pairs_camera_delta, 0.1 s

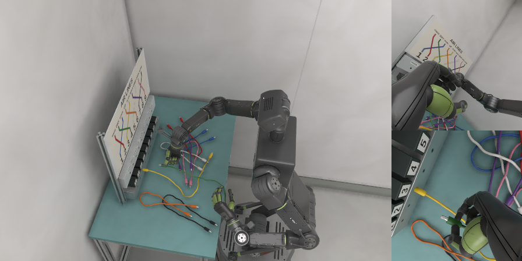R -164 196 1971, -39 92 -4, 6 6 100, 2, tips 18 34 107, 19 57 109, 6 46 62, -10 44 55, -22 42 51. L 138 277 1713, 11 -81 58, 87 36 34, 29, tips 15 -25 125, 21 -69 125, 4 -69 125, -12 -69 122, -27 -71 109. Base. Camera 1746, -2 -64 -77

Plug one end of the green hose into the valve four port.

R: position x=-19 y=-6 z=+46 rotation rx=+2.7 ry=+2.8 rz=+4.1 grip=-2 thumb thumb_x=+1 thumb_y=+14 thumb_z=-8 index index_x=+3 index_y=-15 index_z=-10 middle middle_x=+0 middle_y=+0 middle_z=+0 ring ring_x=+0 ring_y=-1 ring_z=+0 little little_x=+0 little_y=+0 little_z=+0 | L: position x=+0 y=+0 z=+0 rotation rx=+0.0 ry=-0.1 rz=+0.1 grip=+1 thumb thumb_x=+0 thumb_y=+0 thumb_z=+0 index index_x=+0 index_y=+0 index_z=+1 middle middle_x=+0 middle_y=+0 middle_z=+0 little little_x=+0 little_y=+0 little_z=+0 | base forward=+0 left=+0 turn_left=+0.0
